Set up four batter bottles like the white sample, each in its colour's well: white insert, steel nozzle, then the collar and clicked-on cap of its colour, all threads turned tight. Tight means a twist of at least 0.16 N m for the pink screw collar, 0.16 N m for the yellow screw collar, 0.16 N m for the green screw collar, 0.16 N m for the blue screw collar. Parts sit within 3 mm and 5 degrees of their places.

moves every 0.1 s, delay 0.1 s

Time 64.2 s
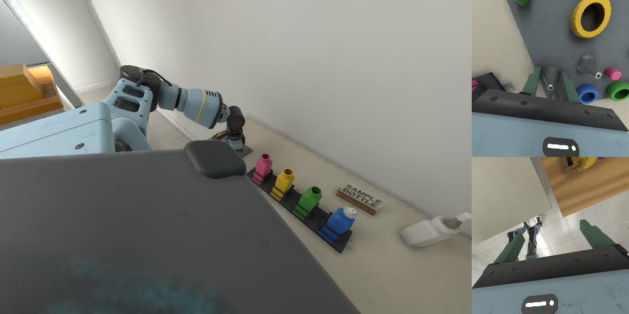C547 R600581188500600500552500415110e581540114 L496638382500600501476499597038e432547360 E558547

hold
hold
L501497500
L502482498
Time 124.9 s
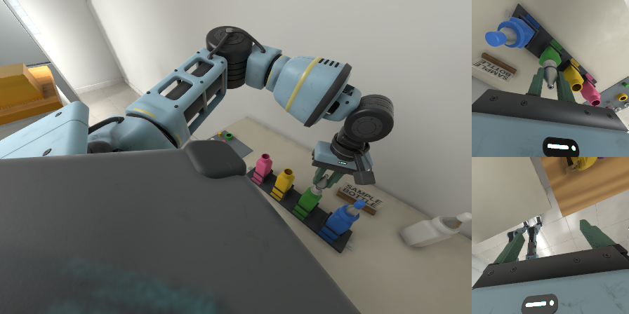C547 R600581188500600500552500415110e581541114 L560596316500600500405500532026e494527352 E558547

L500501501500499500500
L501506501500494500500
L501512501500489500500
L500514501500486500500
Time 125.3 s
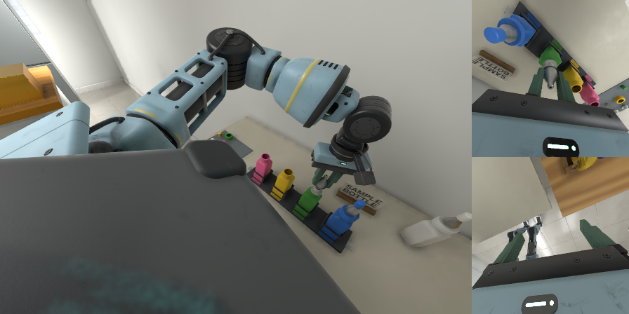C547 R600581188500600500552500415110e581541115 L560598316500600499403500526026e494527352 E558547

L500513500501486500500
L500511500501486500500
L500509500500486500500
L500506500500486500500
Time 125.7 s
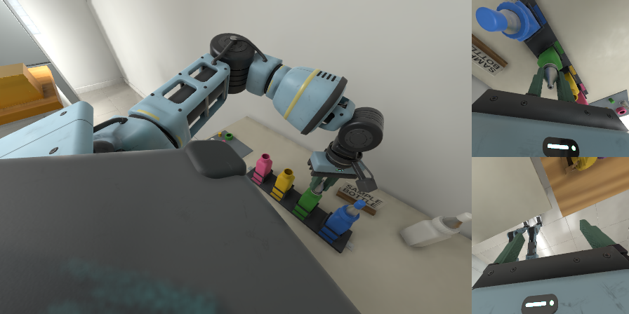C547 R600581188500600500552500415110e581541114 L560603316499600500400499502026e495530352 E558547

L500503500500487499500
L500501500500492499500e501498499
L500501500500497500500
hold
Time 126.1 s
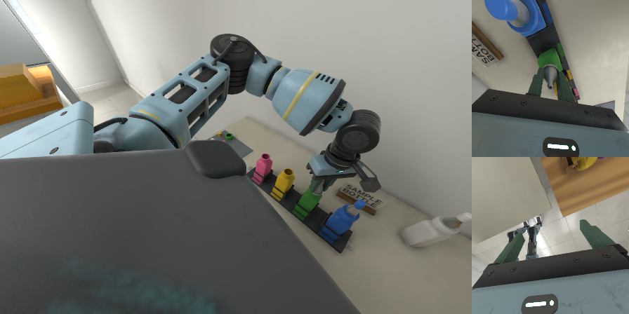C547 R600581188500600500552500415110e581540114 L560604316500600500401500489026e495530352 E558547

hold
L500501500500500500513
hold
hold
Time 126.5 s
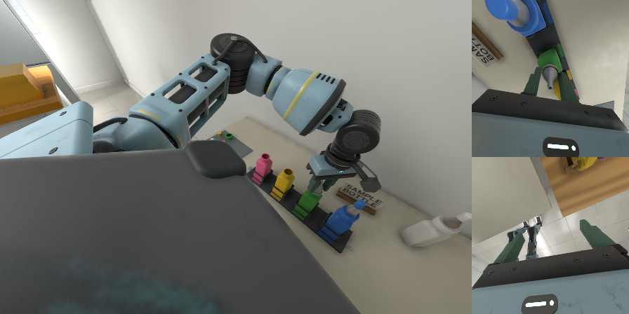C547 R600581188500600500552500415110e581540114 L560604316500600500401500489039e495530352 E558547

hold
L495498508500500500516
L485495521500499500500
L477492533
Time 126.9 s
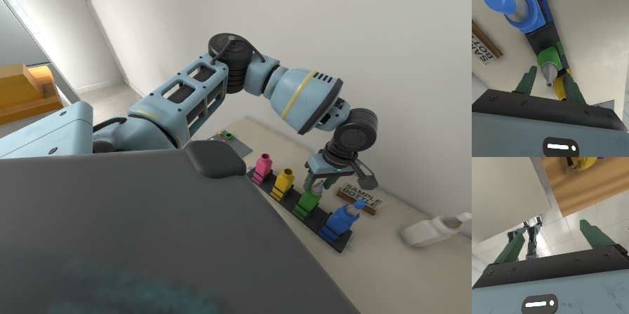C547 R600581188500600500552500415110e581540115 L558604319500600500401500488055e494530353 E558547

L472491539500498500500e461495514
L471490541500497500500
L471489542
L471491543500498501500
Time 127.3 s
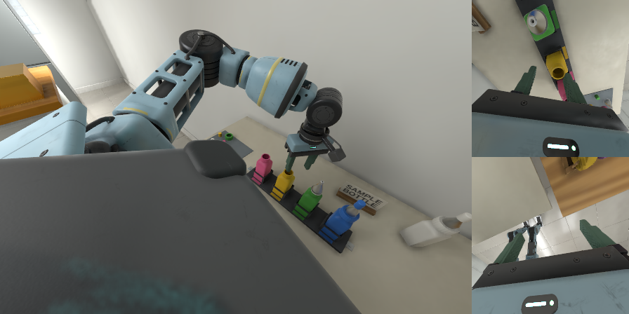C547 R600581188500600500552500415110e581541114 L547600336501600499401500485055e477529359 E558547

L471492543500498501500
L470495543501498501500
L470499542501497500500e466504502
L471505541500497500500
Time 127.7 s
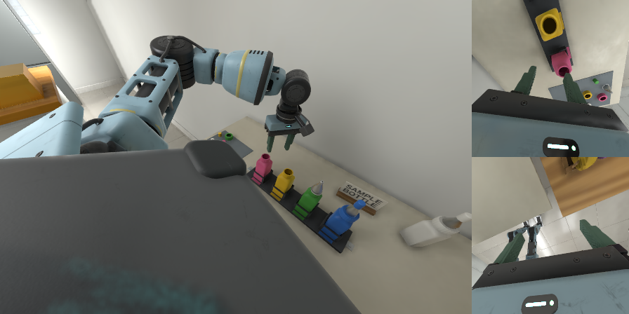C547 R600581188500600500552500415110e581541114 L534597355500600500402500482055e460532362 E558547

L471509542500498500500
L471515542500498501500
L472517541500498501500
L472518540500498500500
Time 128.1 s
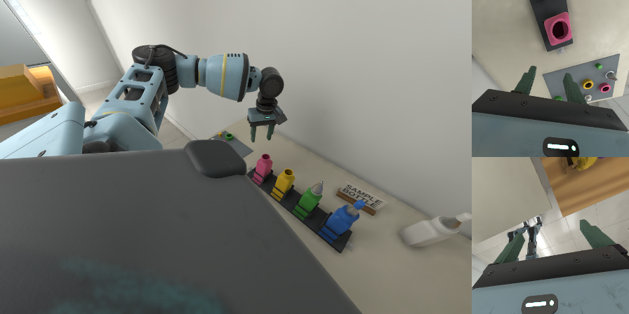C547 R600582188500600500552500415110e582541115 L521602373500600499402500479055e447536363 E558547

L472518540501498500500
L472518540501498500500
L472519539500497500500e491505499
L473519539e497503500
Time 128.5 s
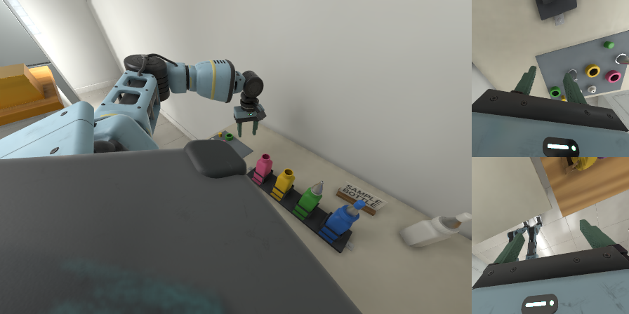C547 R600582188500600500552500415110e582541115 L509610391500600499403500476055e440541362 E558546

L473518540501498500500
L472518540501498500500
L472519540500498501500
L475516536500498500500
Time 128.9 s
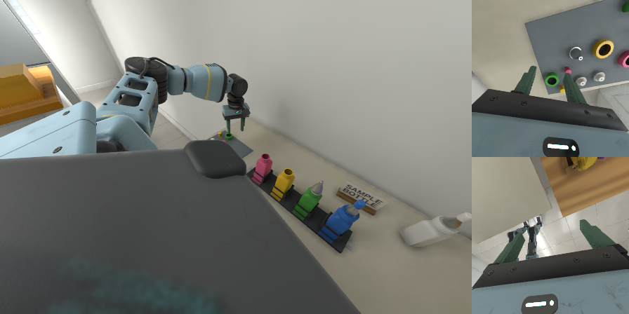C547 R600581188500600500552500415110e582541114 L495619411500600499404499472055e440543362 E558547

L480513529501498500500
L487509519
L495504508
hold
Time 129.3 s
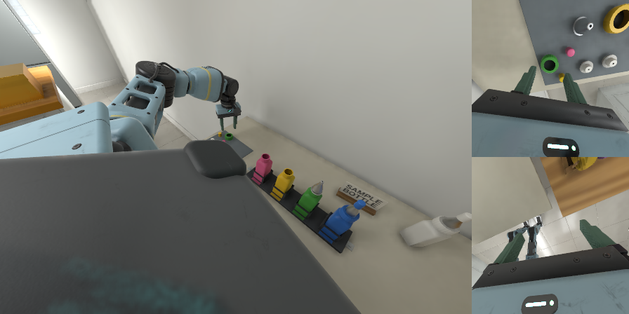C547 R600581188500600500552500415110e581541114 L489623420500600500405500470055e443545362 E558547

L500500500500500500500
L500500500
hold
L501508499
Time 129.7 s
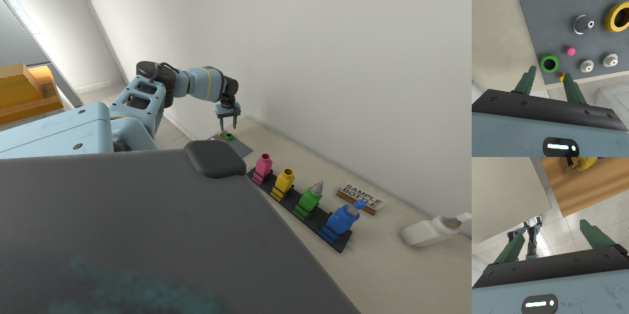C547 R600581188500600500552500415110e581541114 L489623420500600500404500470055e443546362 E558547

L501524499
L500533500e513509502
L500532500e513509501
L500522500
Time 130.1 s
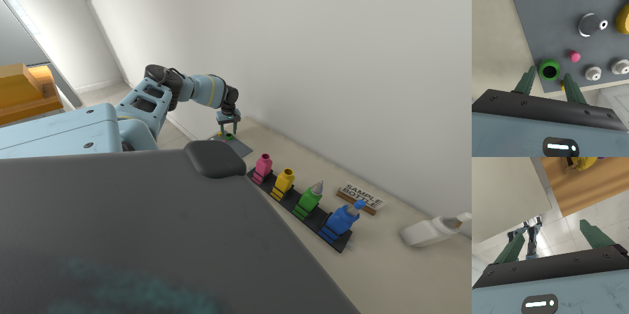C547 R600581188500600500552500415110e581540114 L489635420500600500405500470055e447549363 E558547

L500510500
hold
hold
hold
hold
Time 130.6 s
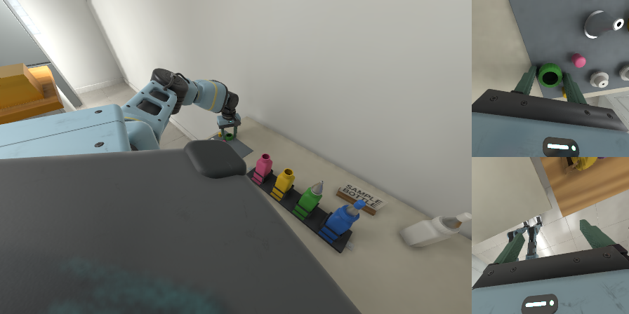C547 R600581188500600500552500415110e581541115 L489638420500600500405500470055e449551363 E558547

L500500500500500500482
hold
hold
hold
L501498498
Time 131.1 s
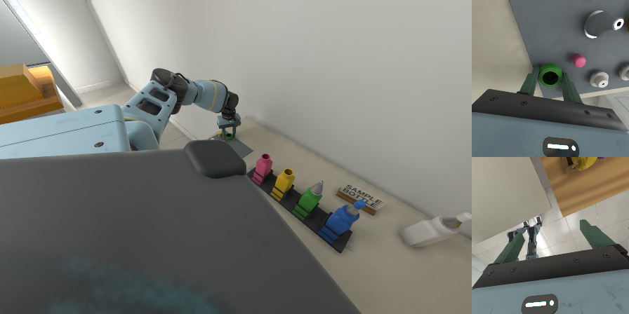C547 R600581188500600500552500415110e581541115 L489638420500600500405500470043e449551363 E558547

L505485492
L511472484500499500490
L519469473500498500500
L525472464500498500500
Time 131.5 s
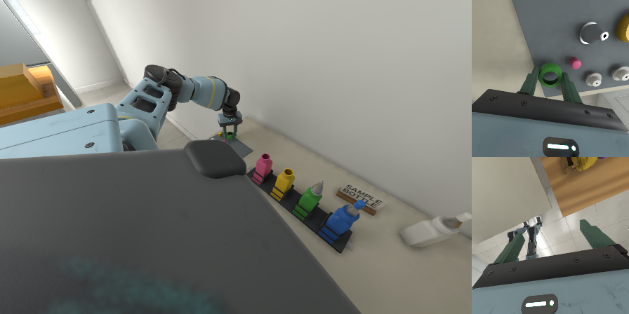C547 R600581188500600500552500415110e582541114 L493630415500600500405500469043e443546362 E558547

L528474460500498500500
L528474460499497500500e496488499
L528475460499497500500
L528474460500498500500
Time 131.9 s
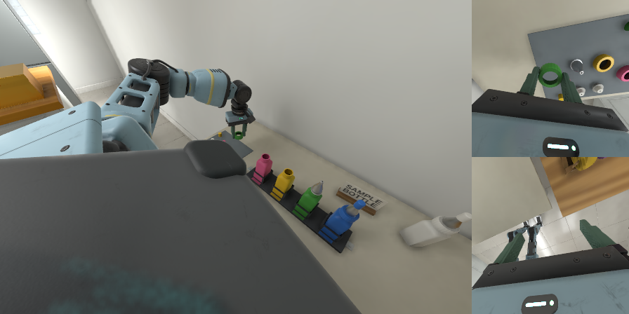C547 R600581188500600500552500415110e582541115 L503620399500600500406500466043e440543362 E558547

L528475459500498500500
L529474459499497500500
L528475460499497500500e516488502
L528475460e517485501
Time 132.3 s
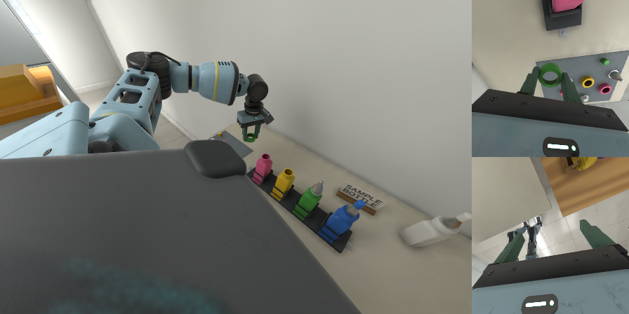C547 R600581188500600500552500415110e582541115 L515608381500600500407500463043e443539362 E558547

L528475460500498500500
L529475459500497500500
L529478458
L530481458500498500500e530485499
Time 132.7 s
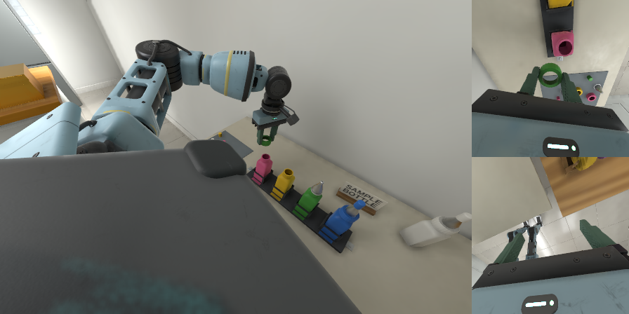C547 R600582188500600500552500415110e582541115 L529596361500600500409500459043e455532363 E558547

L530486457499497500500e534484496
L531490456499497499500e537486494
L532494455500498499500e539488492
L531499454500498500500e542491490
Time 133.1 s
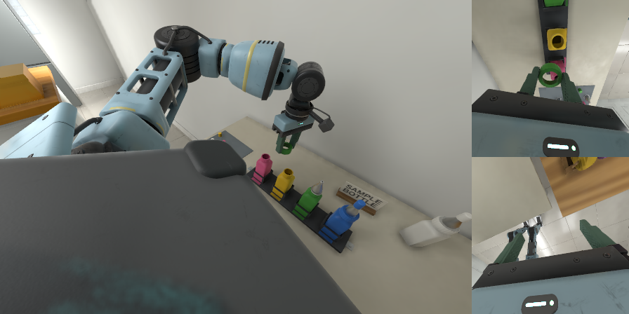C547 R600581188500600500552500415110e582541115 L541591344500600500410500456043e467527361 E558547

L532500454500498500500e543492487
L531499456500498499500e542493484
L526500462500498499500e535494485
L520500471
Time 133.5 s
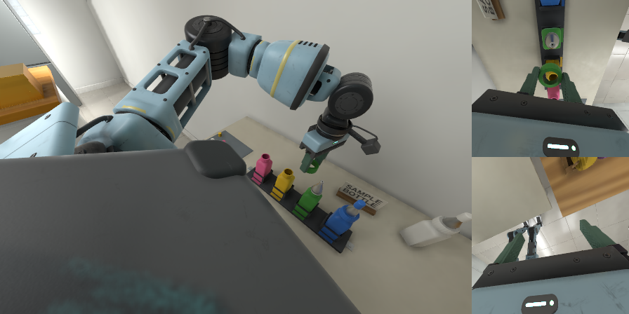C547 R600581188500600500552500415110e581540114 L554590324500600500412500453043e485522355 E558547

L511500484499499500500
hold
hold
hold
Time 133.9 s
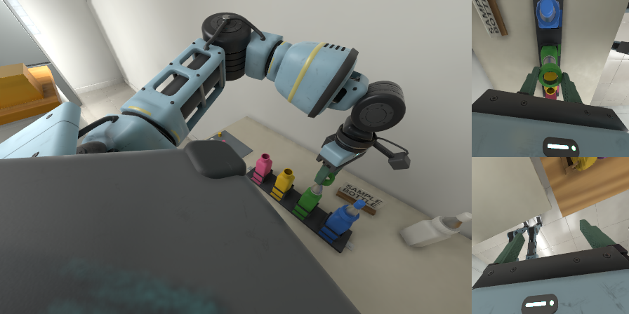C547 R600581188500600500552500415110e581540115 L560590316500600500412499452043e493522351 E558547

hold
hold
L501515500
L502530500
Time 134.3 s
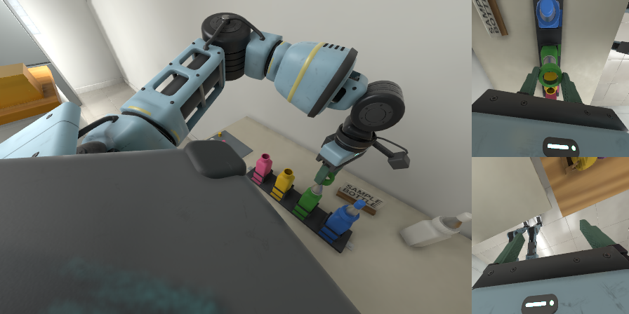C547 R600581188500600500552500415110e581541115 L560590316500600500412500452043e493522351 E558547

L501533500
L500526500
L500520500
L500515500
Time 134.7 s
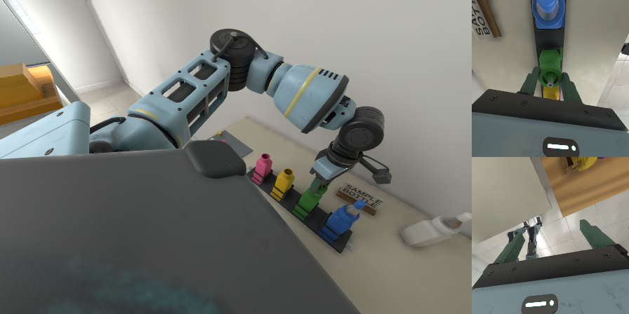C547 R600581188500600500552500415110e581540114 L560603316500600500412499452043e495528352 E558547

L500508500
hold
hold
L500503500500522500500e500500500
